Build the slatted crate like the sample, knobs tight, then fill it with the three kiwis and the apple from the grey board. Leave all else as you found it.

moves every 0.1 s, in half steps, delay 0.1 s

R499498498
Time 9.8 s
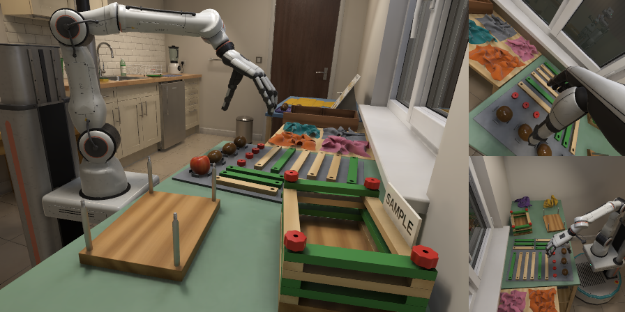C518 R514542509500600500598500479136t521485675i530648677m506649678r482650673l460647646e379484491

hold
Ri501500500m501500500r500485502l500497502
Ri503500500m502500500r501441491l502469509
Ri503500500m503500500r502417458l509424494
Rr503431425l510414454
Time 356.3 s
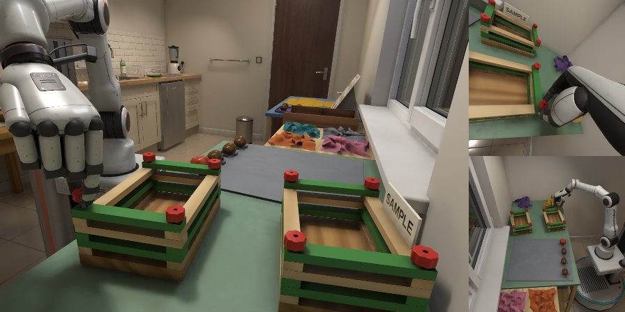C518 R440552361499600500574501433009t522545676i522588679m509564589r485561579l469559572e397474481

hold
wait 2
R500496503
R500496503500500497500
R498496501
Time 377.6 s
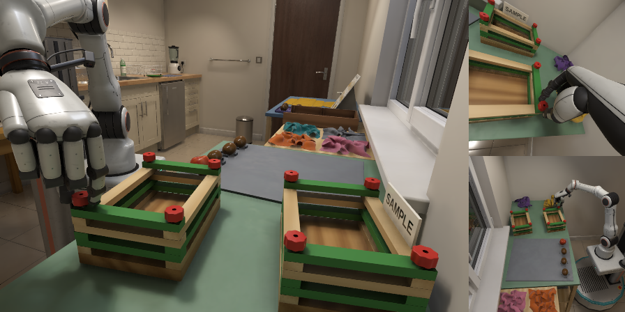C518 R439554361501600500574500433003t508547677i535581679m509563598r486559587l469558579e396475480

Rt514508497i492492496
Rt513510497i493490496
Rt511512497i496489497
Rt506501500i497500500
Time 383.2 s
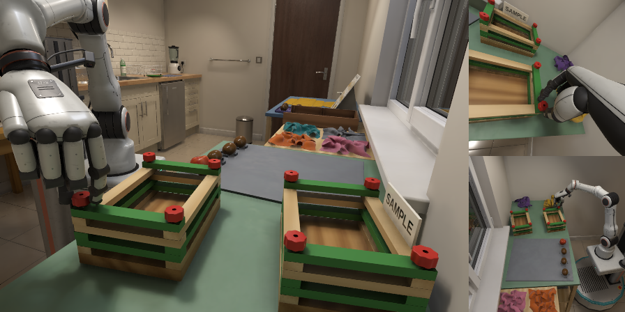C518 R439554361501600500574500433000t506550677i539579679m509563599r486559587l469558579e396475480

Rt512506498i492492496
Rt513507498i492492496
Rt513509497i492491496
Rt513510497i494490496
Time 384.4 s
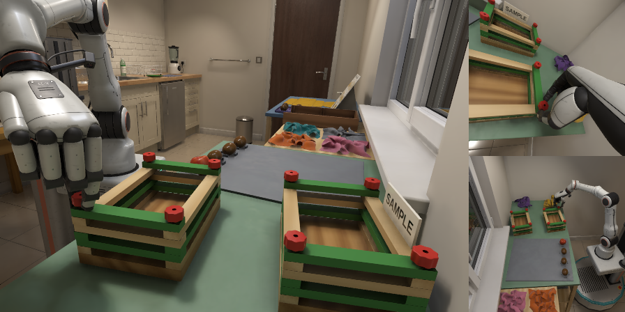C518 R439555361501600501574500433017t521538677i524590678m509563599r486559587l469558579e396475480

Rt488510500i512491500
Rt497510500i503491499
Rt506511499i496489498
Rt509511499i493489497
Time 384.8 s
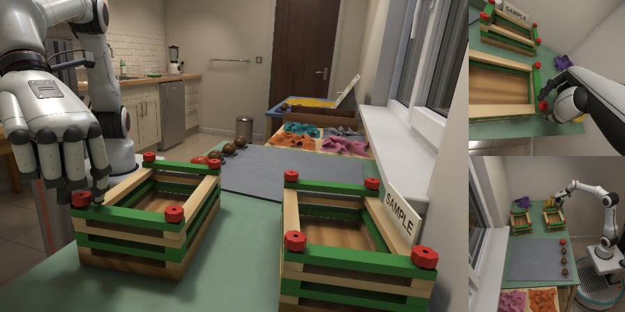C518 R439555361501600501574500433002t503548677i541580678m509563599r486559587l469558579e396475480

Rt510506500i495492498
Rt510506499i495493497
Rt511506499i494493497
Rt512506498i493493496
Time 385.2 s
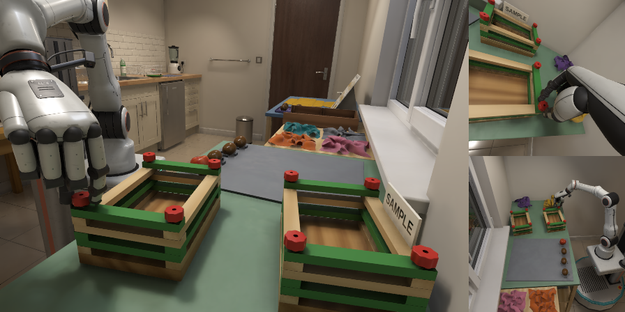C518 R439554361501600500574500433001t506549677i538579679m509563599r486559587l469558579e396475480

Rt513506498i492493496
Rt514508497i492492496
Rt514509497i493491496
Rt513511497i495490497
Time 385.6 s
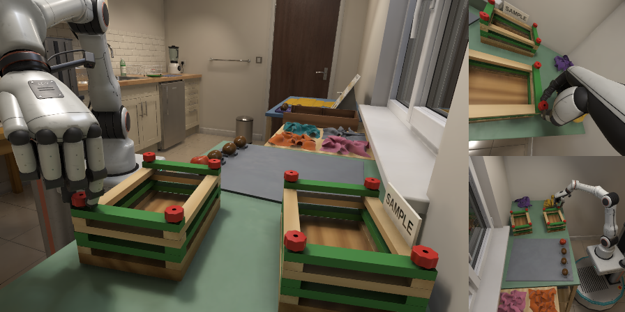C518 R439555361501600501574500433009t513543677i529584679m509563599r486559587l469558579e396475480

hold
Rt505500500i498501500
Rt503497500i498504500
Rt502496500
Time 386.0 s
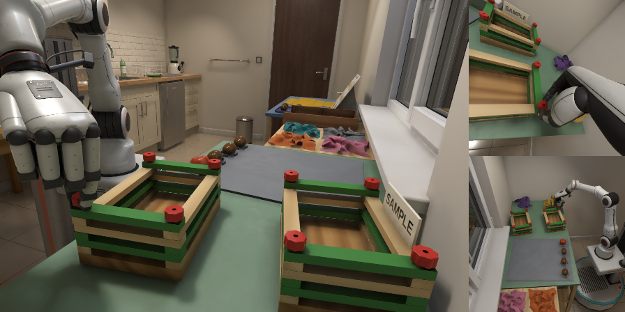C518 R439555361501600500574500433012t522541677i523586679m509563599r486559587l469558579e396475480

Rt496498500i504502500
Rt487502500i512499500
Rt482507500i517494500
Rt484509499i515492499
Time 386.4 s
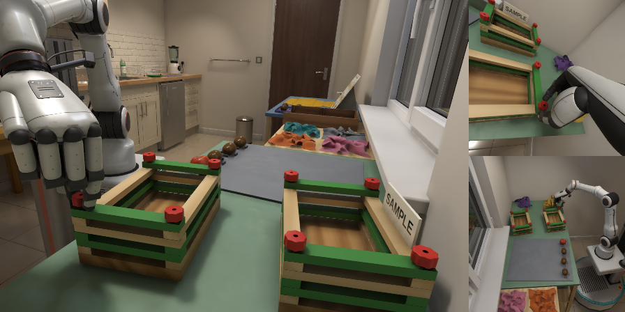C518 R439555361501600500574500433016t518538677i527589679m509563599r486559587l469558579e396475480

Rt493509499i506491499
Rt503510499i498490498
Rt509511499i494489497
Rt510507500i494491498
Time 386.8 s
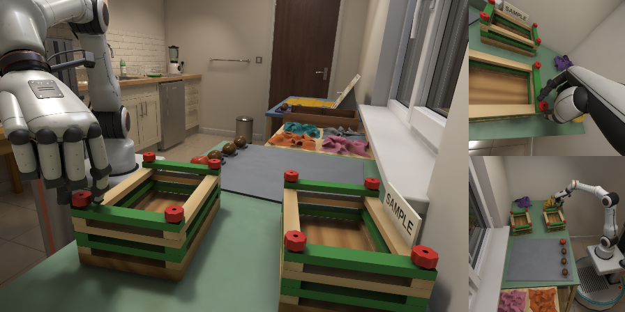C518 R439555361501600501574500433001t504549677i540579678m509563599r486559587l469558579e396475480

Rt510507500
Rt510506499i494492497
Rt511507498i493492496
Rt512507498i492492496
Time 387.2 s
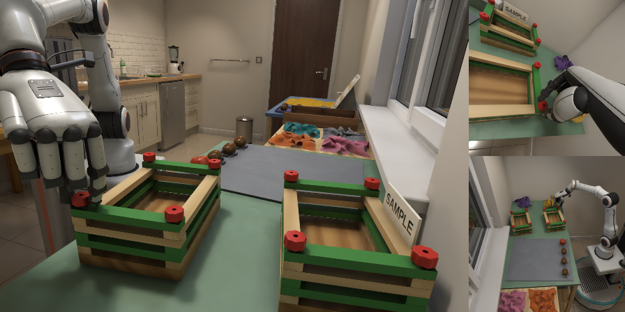C518 R439554361501600500574500433003t508548677i537580679m509563599r486559587l469558579e396475480

Rt513508497i492492496
Rt513509497i493491496
Rt512510497i494490496
Rt510512497i496489497
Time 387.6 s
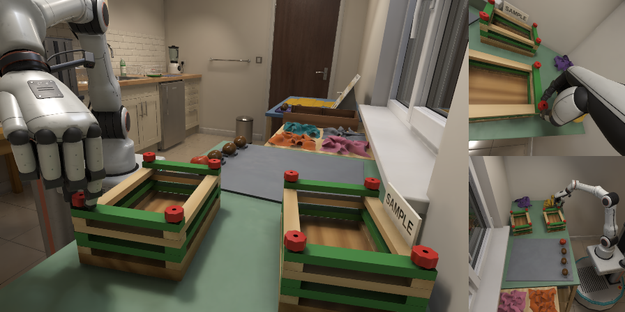C518 R439555361501600500574500433009t516543677i528585679m509563599r486559587l469558579e396475480

Rt505500500i497500500
Rt503498500i498503500
Rt502496500i499505500
Rt499497499i502503499
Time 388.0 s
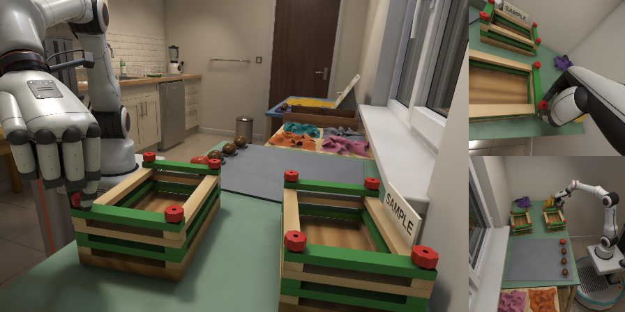C518 R439555361501600500574500433013t522541677i522587679m509563599r486559587l469558579e396475480

Rt491499500i509501500
Rt483504500i515496500
Rt481509500i516492500
Rt489510499i510491499
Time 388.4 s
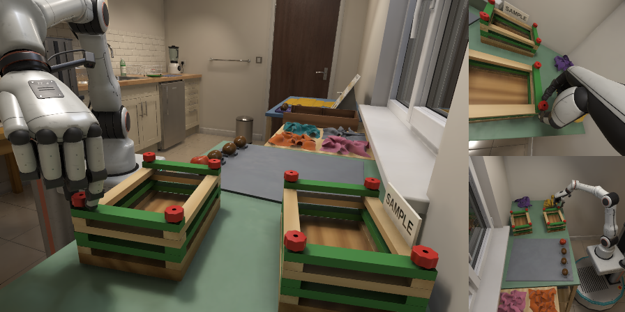C518 R439555361501600501574500433015t514539677i531588679m509563599r486559587l469558579e396475480

Rt499510499i501491499
Rt507511499i495489498
Rt509511499i493489497
Rt510506500i495492498
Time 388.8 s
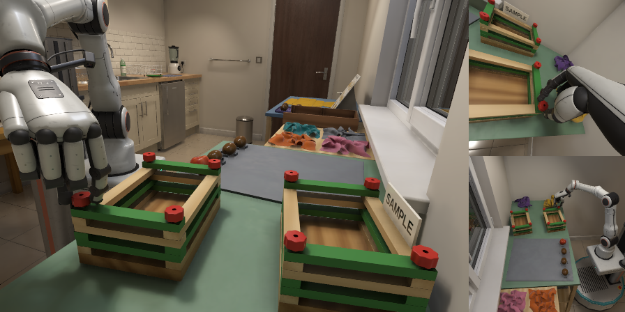C518 R439555361501600501574500433000t505550677i539578678m509563599r486559587l469558579e396475480

Ri495493497
Rt511505499i494493497
Rt512506498i493493496
Rt514506497i492493496
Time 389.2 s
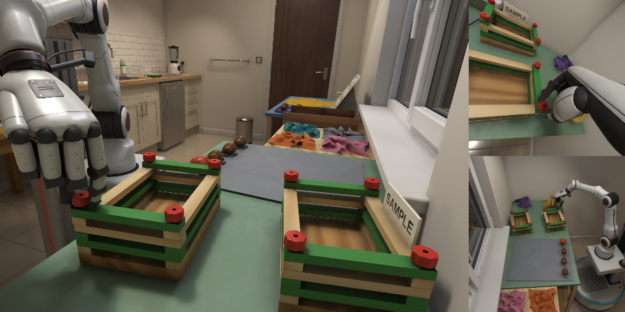C518 R439554361501600500574500433002t507548677i536580679m509563599r486559587l469558579e396475480

Rt514508497i492492496
Rt514510497i493491496
Rt512512498i495489497
Rt510513497i498489497
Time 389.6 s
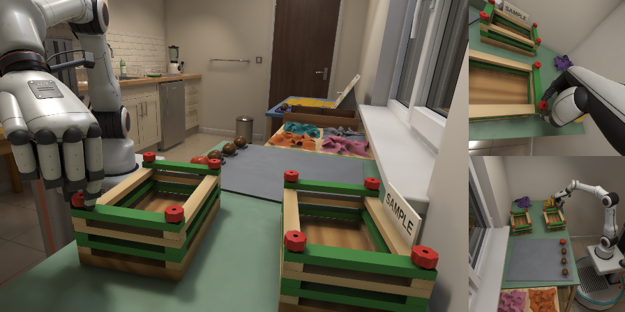C518 R439555361501600500574500433011t517542677i526585679m509563599r486559587l469558579e396475480

Rt505499500i499501500
Rt503496500i499504500
Rt501496500i500504500
Rt494499500i505502500
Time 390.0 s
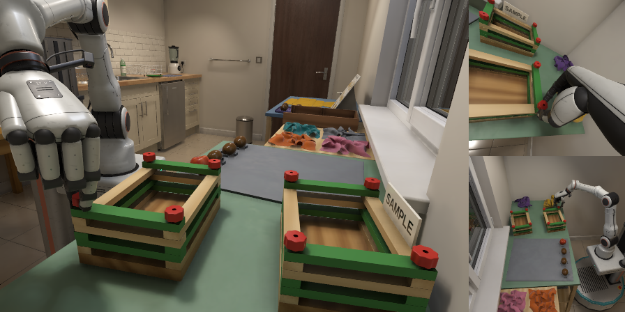C518 R439555361501600500574500433014t523540677i522587679m509563599r486559587l469558579e396475480

Rt485503500i513498500
Rt481508500i517493500
Rt486510499i513491499
Rt496510499i505491499
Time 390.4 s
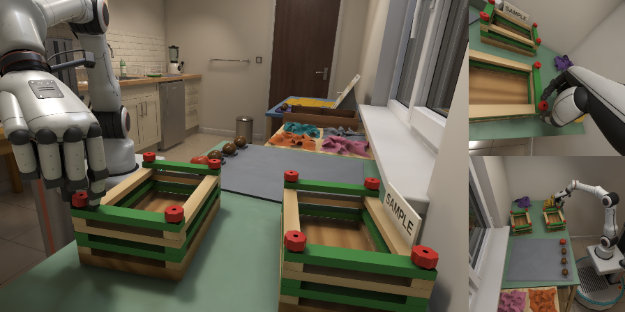C518 R439555361501600501574500433013t509541678i535586679m509563599r486559587l469558579e396475480

Rt504510499i497490498
Rt509511499i494489497
Rt510507500i494491498
hold
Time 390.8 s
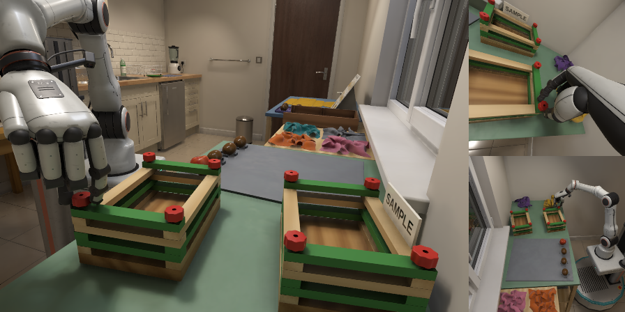C518 R439555361501600501574500433000t505550677i539579679m509563599r486559587l469558579e396475480

Rt511506499i494492497
Rt511506498i493492496
Rt513507497i492492495
Rt513508497i492492496
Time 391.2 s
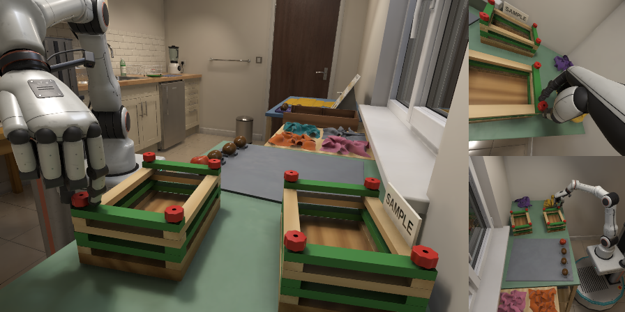C518 R439554361501600500574500433004t509547677i535581679m509563599r486559587l469558579e396475480

Rt513509497i492491496
Rt512510497i494490496
Rt510512497i497489497
Rt505500500i498501500
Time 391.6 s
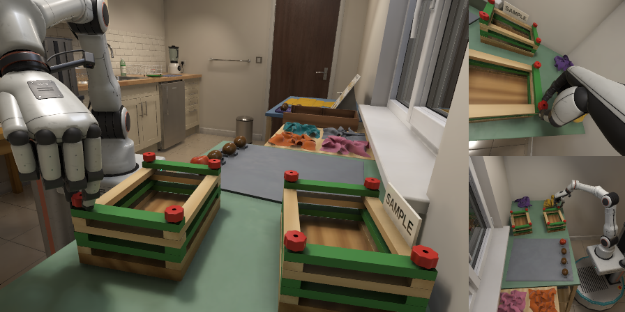C518 R439555361501600500574500433010t519542677i524585679m509563599r486559587l469558579e396475480

Rt503497500i499504500
Rt502496500i499505500
Rt497497500i503503500
Rt489500500i510500500
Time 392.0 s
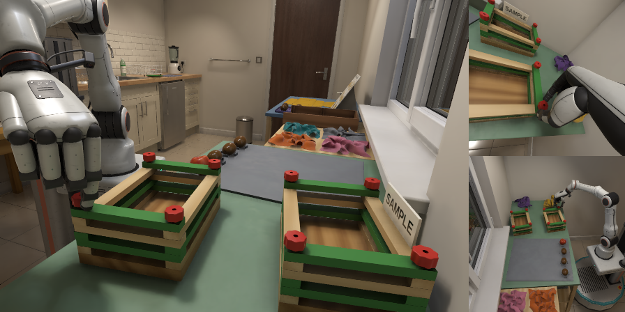C518 R439555361501600501574500433015t524539677i522588679m509563599r486559587l469558579e396475480

Rt482505500i516495500
Rt482509500i515491500
Rt491510499i508491499
Rt501511499i499490498
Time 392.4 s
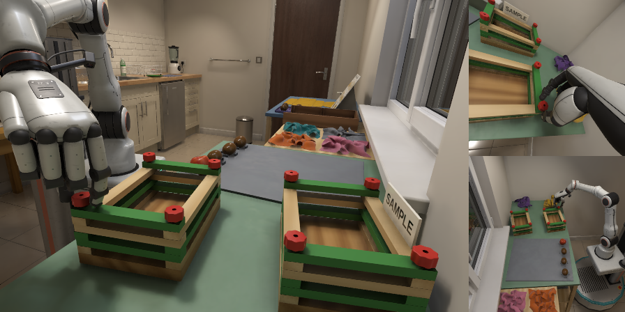C518 R439555361501600501574500433010t506542678i539585679m509563599r486559587l469558579e396475480

Rt508511499i494489497
Rt509510499i494489497
Rt510506500i495492498
Ri495493497
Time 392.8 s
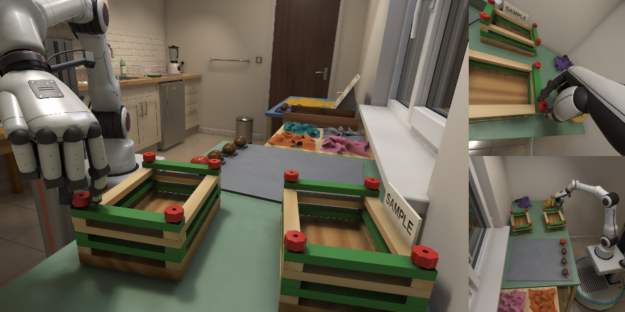C518 R439555361501600501574500433000t505550677i538578678m509563599r486559587l469558579e396475480

Rt512505499i494493497
Rt513506498i493493496
Rt514506497i492493496
Rt514508497i491492496
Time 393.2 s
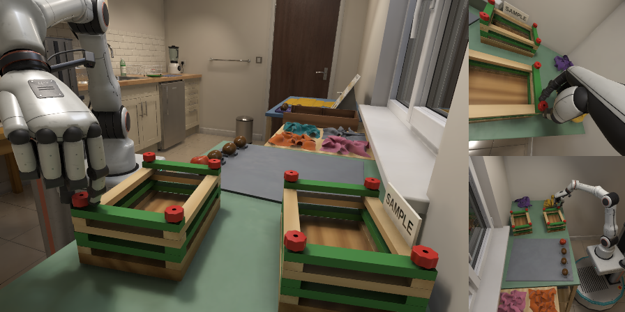C518 R439555361501600500574500433004t509547677i534581679m509563599r486559587l469558579e396475480

Rt514510497i493491497
Rt512512497i495489497
Rt510513497
Rt504499500i498502500
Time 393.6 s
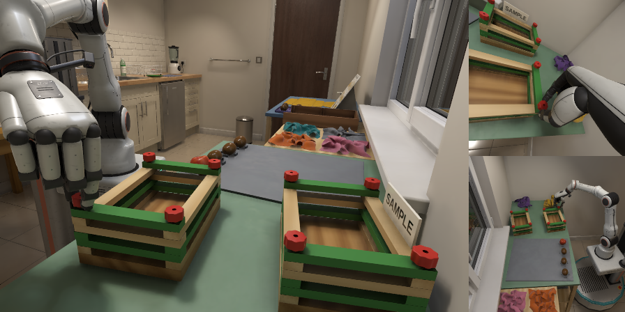C518 R439555361501600500574500433011t520542677i523585679m509563599r486559587l469558579e396475480

Rt503496500i500505500
Rt500496499
Rt492499499i507502499
Rt484504500i514497500
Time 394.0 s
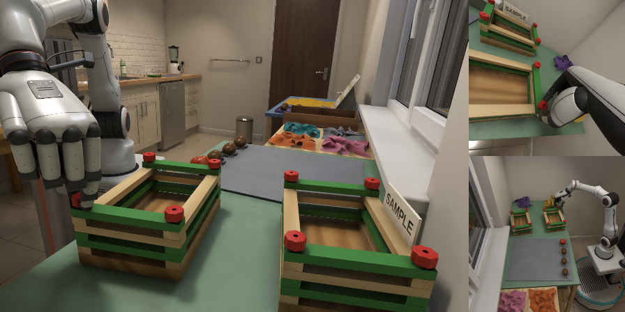C518 R439555361501600500574500433016t523538677i522589679m509563599r486559587l469558579e396475480

Rt481508500i517492500
Rt488509500i512491500
Rt497510500i503491499
Rt506511500i496490498
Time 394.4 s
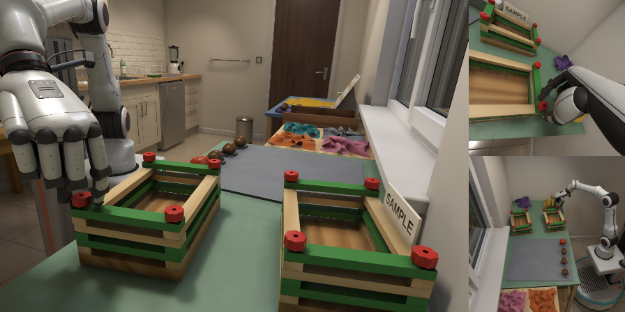C518 R439555361501600501574500433007t503545677i540583679m509563599r486559587l469558579e396475480

Rt509511499i493488497
Rt510507499i494491497
Rt510506499
Rt511506499i494492497
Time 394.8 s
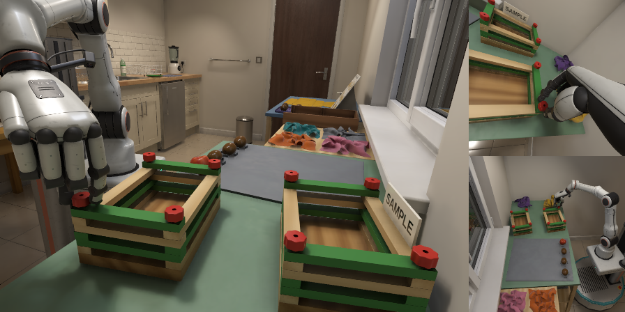C518 R439555361501600501574500433000t505550677i538579679m509563599r486559587l469558579e396475480

Rt511506498i493492496
Rt512507498i492492496
Rt513508497i492492496
Rt513509497i493491496
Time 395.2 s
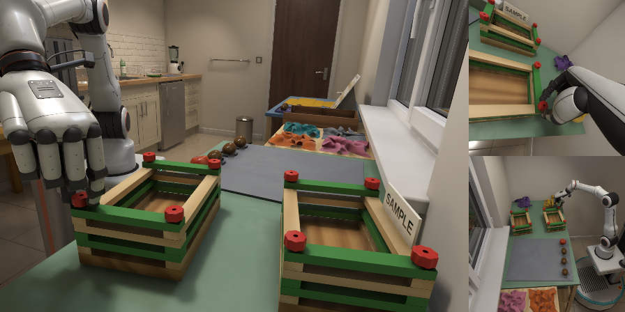C518 R439555361501600500574500433007t511545677i532583679m509563599r486559587l469558579e396475480

R500498503t512511497i494490497
Rt510512497
Rt504500500i498501500
Rt502497500i499504500
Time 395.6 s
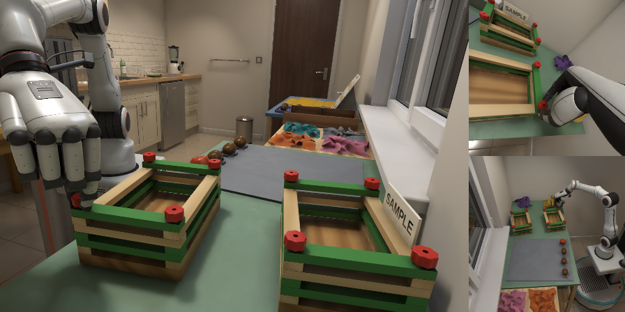C518 R439555361501600500574500433011t522542677i522585679m509563599r486559587l469558579e396475480

Rt501496499i499505499
Rt495497499i504503499
Rt487501500i512499500
Rt482506500i517494500
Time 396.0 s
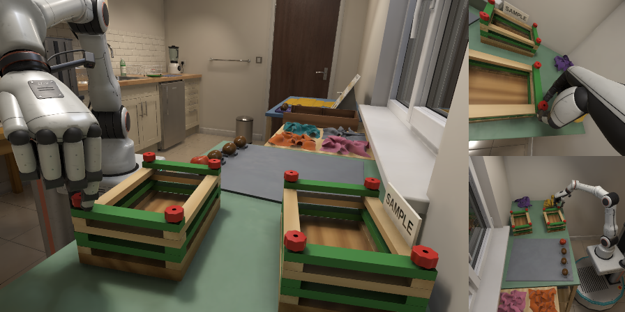C518 R439555361501600501574500433017t522538677i523589678m509563599r486559587l469558579e396475480

Rt484509500i515492500
Rt493510500i506491500
Rt503511500i498490499
Rt509512499i494488497
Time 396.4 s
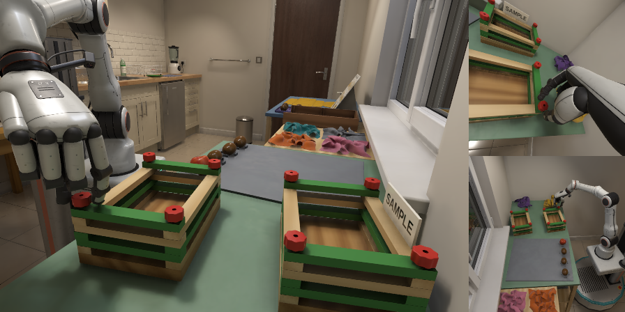C518 R439555361501600501574500433005t503546677i541581679m509563599r486559587l469558579e396475480

Rt510507499i494491497
Rt510506499i495492497
Rt510505499i494493497
Rt512506499i494493497
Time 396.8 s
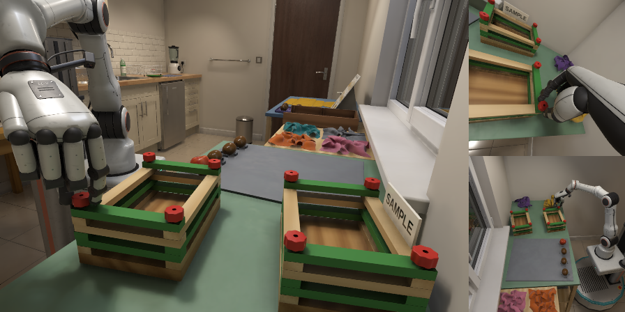C518 R439555361501600501574500433000t506550677i538579679m509563599r486559587l469558579e396475480

Rt513506498i492493496
Rt514507498i492492496
Rt514509497i492491496
Rt514511497i494490496
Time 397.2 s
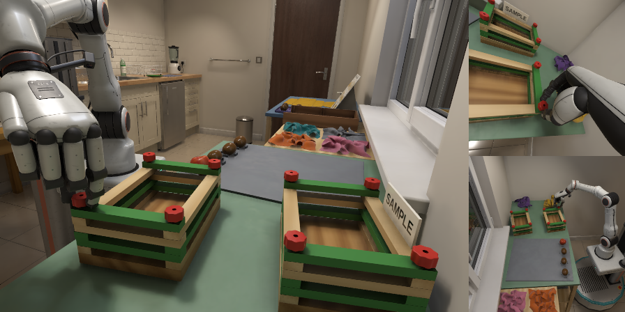C518 R439555361501600500574500433008t512544677i530584679m509563599r486559587l469558579e396475480

Ri496489497
Rt506500500i497500500
Rt504498500i499503500
Rt503496499i500504499
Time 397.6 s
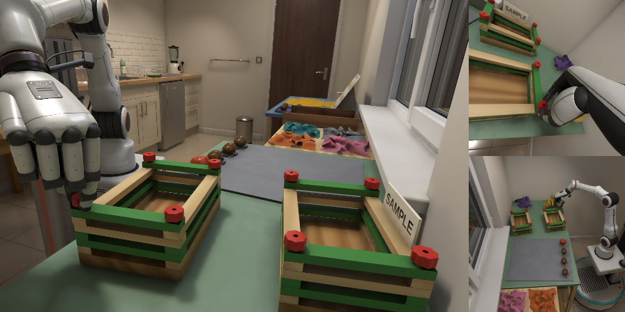C518 R439555361501600500574500433012t521542677i522586679m509563599r486559587l469558579e396475480

Rt499497499i502503499
Rt490500500i508501500
Rt483505500i515496500
Rt482509500i516492500
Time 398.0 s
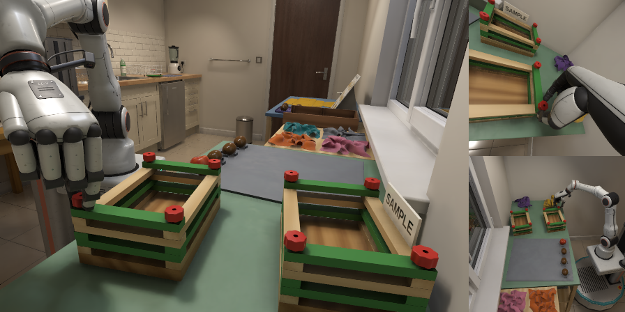C518 R439555361501600501574500433017t520538677i525590678m509563599r486559587l469558579e396475480

Rt489510500i510491500
Rt499510500i501491499
Rt507511499i495489498
Rt509511499i493488497
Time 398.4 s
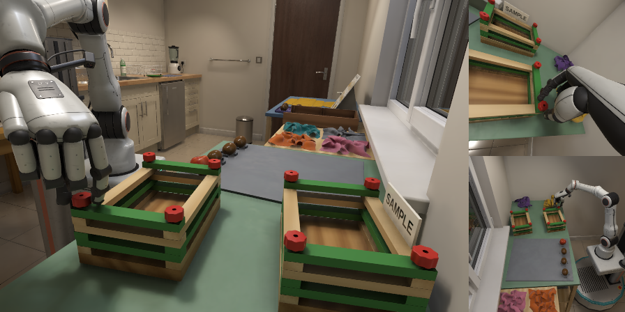C518 R439555361501600501574500433002t503549677i540580678m509563599r486559587l469558579e396475480

Rt510506499i495491497
Rt511505499i495492497
Rt511505499i494492497
Rt512506498i493492496
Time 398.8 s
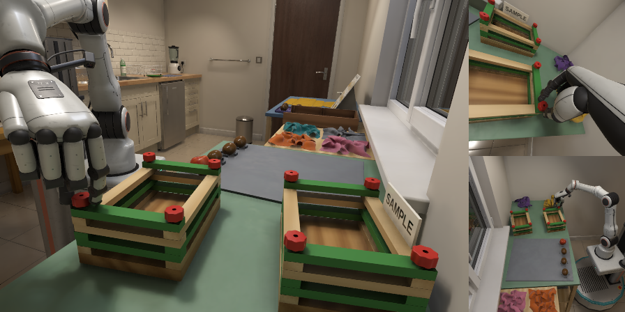C518 R439555361501600500574500433002t507549677i538580679m509563599r486559587l469558579e396475480

Rt512507498i492492496
Rt513508497i492492496
Rt513510497i493490496
Rt512511497i495489497
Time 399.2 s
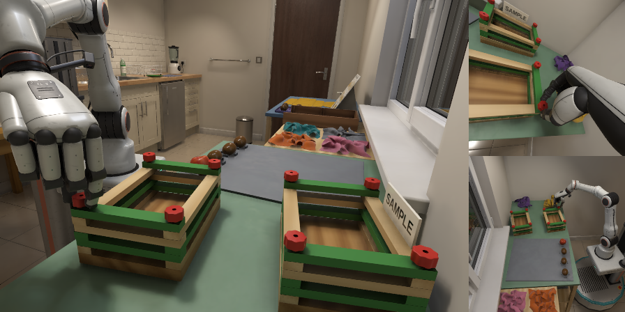C518 R439555361501600500574500433009t515544677i529584679m509563599r486559587l469558579e396475480

hold
Rt504499500i498502500
Rt503496499i499505499
Rt501496499
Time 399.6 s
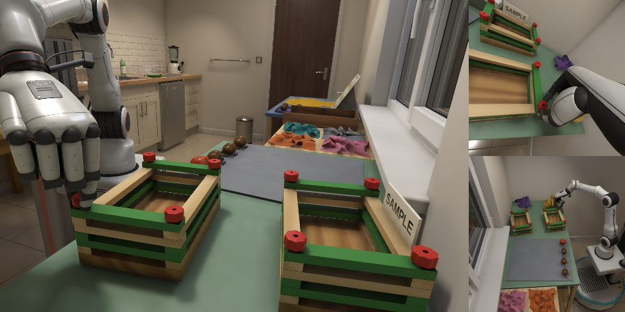C518 R439555361501600500574500433011t522542677i522585679m509563599r486559587l469558579e396475480

Rt493498500i505503500
Rt485502500i513498500
Rt481508500i517493500
Rt486510500i513491500
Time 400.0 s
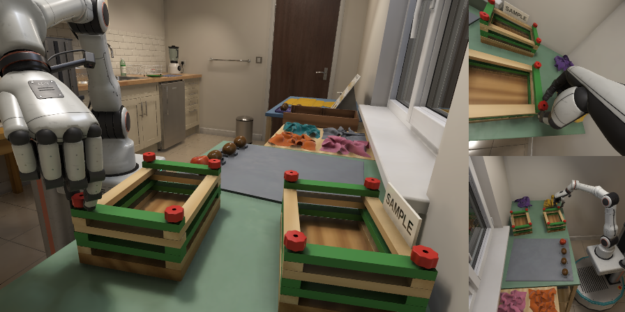C518 R439555361501600501574500433017t516538677i528589679m509563599r486559587l469558579e396475480

Rt496510500i505491500
Rt505511499i497490498
Rt509511499i494488497
Rt509507499i494491497
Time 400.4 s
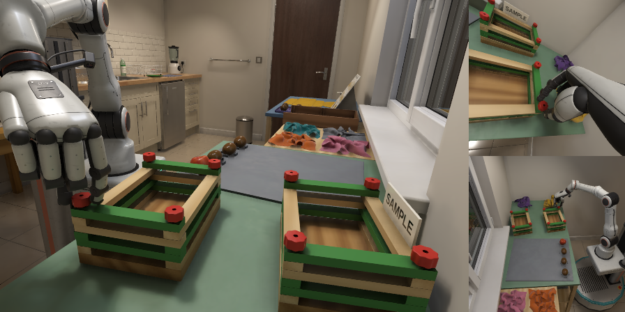C518 R439555361501600501574500433000t505550677i540579679m509563599r486559587l469558579e396475480

Rt510506499i495492497
Rt511505499i494493497
Rt512506499i493493497
Rt513506498i492493496
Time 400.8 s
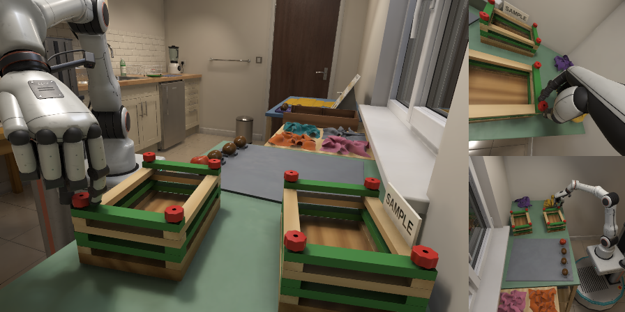C518 R439555361501600501574500433002t507548677i537580679m509563599r486559587l469558579e396475480

Rt514508498i492492496
Rt514509497i492491496
Rt513511497i494490496
Rt511512497i497489497
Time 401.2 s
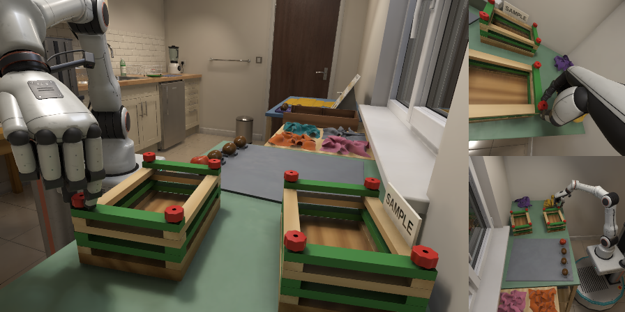C518 R439555361501600500574500433010t515543677i527585679m509563599r486559587l469558579e396475480

Rt505500500i498500500
Rt504497500i499503500
Rt502496499i499504499
Rt498498499i503503499
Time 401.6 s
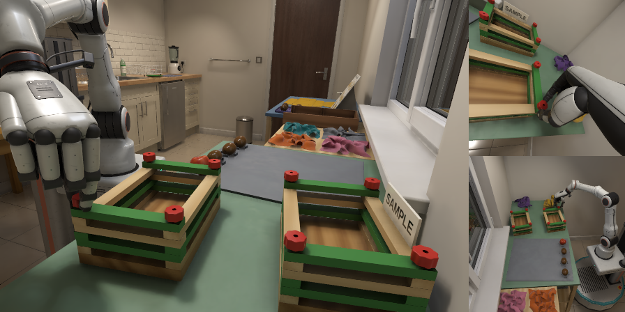C518 R439555361501600500574500433014t522540678i522587679m509563599r486559587l469558579e396475480

Rt488501500i510500500
Rt482506500i516495500
Rt483509500i516491500
Rt491509500i508491500
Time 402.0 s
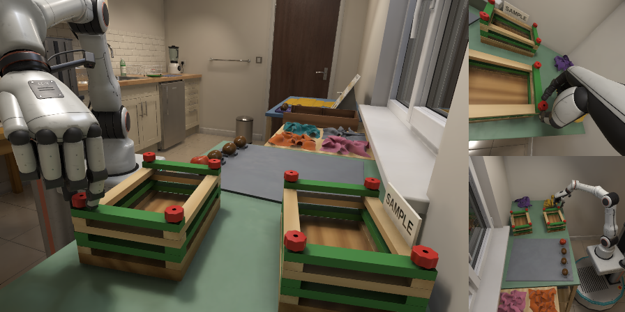C518 R439555361501600501574500433014t512540677i532588679m509563599r486559587l469558579e396475480

Rt501510500i499491499
Rt508511499i494489497
Rt509510499i494489497
Rt510506499i495491497
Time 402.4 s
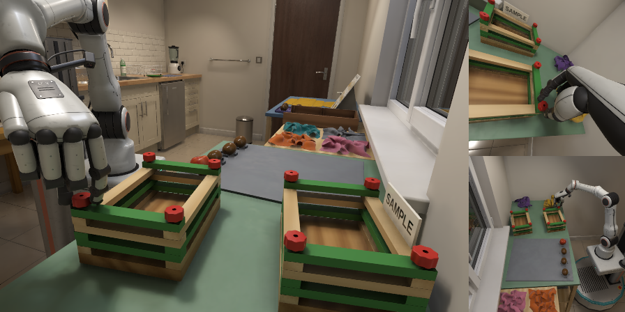C518 R439555361501600501574500433000t505550677i539579679m509563599r486559587l469558579e396475480

Rt510505499i494492497
Rt511505499i493492497
Rt512506498i493492496
Rt512507498i492492496
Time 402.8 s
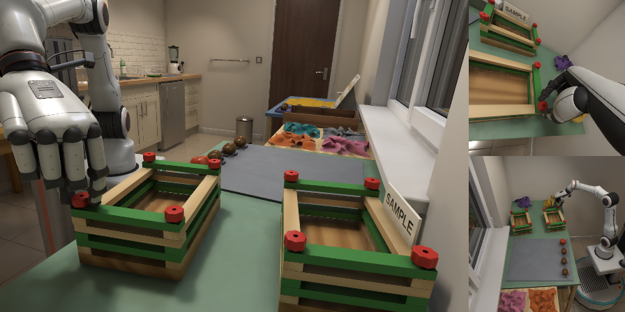C518 R439555361501600500574500433004t509547677i536581679m509563599r486559587l469558579e396475480

Rt513509497i492491496
Rt513510497i493490496
Rt511511497i496489497
Rt509512497
